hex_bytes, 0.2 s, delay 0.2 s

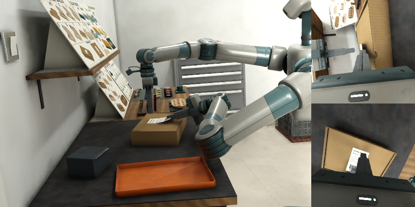R -57 407 1598, 0 100 -1, 0 1 100, 0. L 35 437 1565, -85 31 43, 31 95 -6, 0. Base. Camera 519, -2 23 97, 100 8 0

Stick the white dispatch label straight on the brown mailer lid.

7FD7F8893800800800FF87FA7FF801800800800FFF800800800
